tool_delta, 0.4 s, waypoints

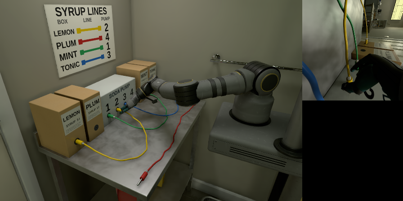R -143 486 896, -64 69 33, -46 0 -89, 22, tips 12 15 105, 13 64 106, 5 36 61. Base. Camera 539, 0 43 90, 100 0 0

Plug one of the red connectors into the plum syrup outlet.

R500502485500500500501t501499500i500501500m500500502 B500500500
